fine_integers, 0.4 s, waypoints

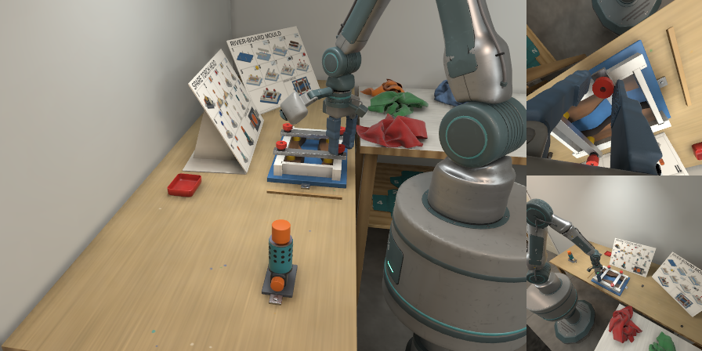R 300 -292 80, -1 -1 -100, 76 65 -1, 38. Base. Camera 355 831 598, 12 -87 -48, -99 -13 0
30031,-29213,8027,-13102,-28518,136,3800,0,0,0

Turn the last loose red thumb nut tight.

28494,-28714,8057,1575,-31338,2,3800,2,6,2
